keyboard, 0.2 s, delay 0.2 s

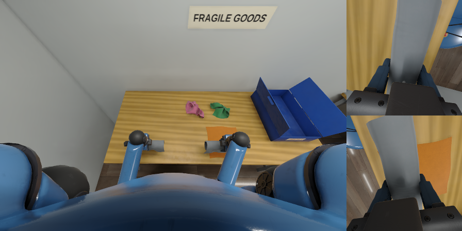R 327 755 237, 1 98 17, 1 -17 98, 56. L -173 754 245, 0 98 17, -2 17 -98, 55. Base. Head 0 58. Camera 902, 0 85 53, 100 0 0

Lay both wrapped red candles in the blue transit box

R> x11 L> x10 B 0 -30 -0.1
